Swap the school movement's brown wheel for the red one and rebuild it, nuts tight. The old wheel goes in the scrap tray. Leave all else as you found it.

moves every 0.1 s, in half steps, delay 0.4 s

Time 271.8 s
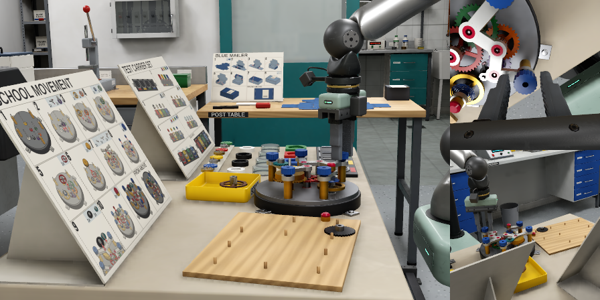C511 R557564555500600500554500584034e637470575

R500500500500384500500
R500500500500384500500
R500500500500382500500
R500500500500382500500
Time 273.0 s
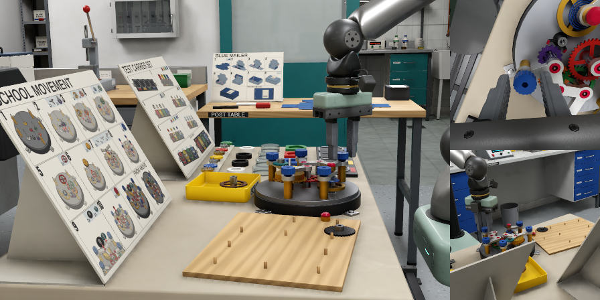C511 R557564555500600500415500447034e636469581

hold
hold
hold
R500500500500550500466
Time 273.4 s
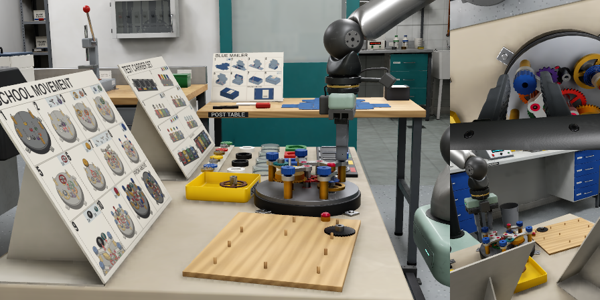C511 R557564555500600500486500401034e635469581

R500500500500600500500
R500500500500616500500
R500500500500616500500
R500500500500618500500
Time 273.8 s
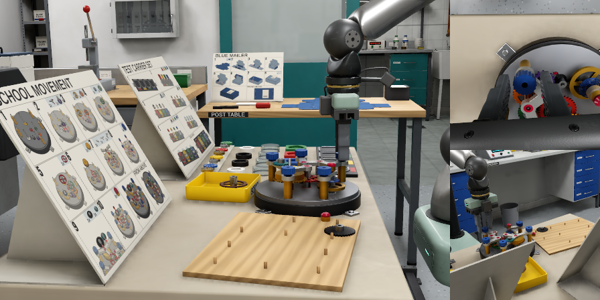C511 R557564555500600500496500400034e635469581

R500500500500618500500
R500500500500618500500
R500500500500618500500
R500500500502616501500
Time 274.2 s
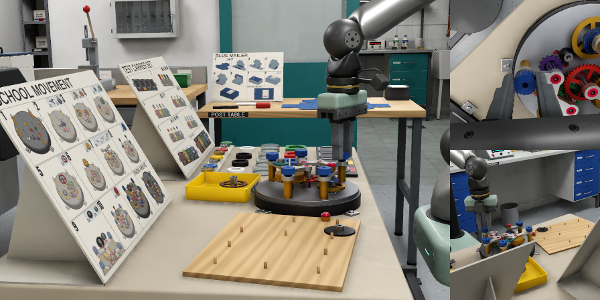C511 R557564555500600500424500435023e636469580

R500500500500616500500
R500500500500618500500e505500487
R502500501500618500500
R502500501500618500500
